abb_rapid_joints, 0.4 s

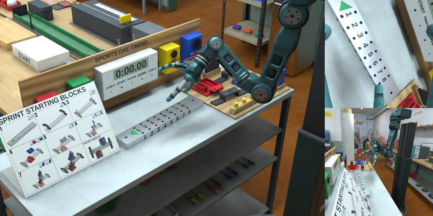R joints -20 7 127 43 -100 76, 456 229 216, 63 31 -71, 58 -80 16, 148, tips 0 -84 153, 73 42 153, -73 42 153. Torso joints 798. Base. Camera -690 1419 1132, 60 -60 -53, -70 -71 0
MoveAbsJ [-20.3,6.7,126.6,42.8,-100.2,75.6], vmax, fine, tool0;
g_MoveTo 147.8;
Set_thumb [0.0,-84.1,152.5];
Set_index [72.7,42.0,152.6];
Set_middle [-72.7,42.0,152.6];
Set_torso [797.9];
Set_base [0.0,0.0,0.0];

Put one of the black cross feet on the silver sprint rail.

MoveAbsJ [-20.5,6.6,126.7,42.6,-100.1,75.7], vmax, fine, tool0;
Set_base [0.0,0.0,-4.6];
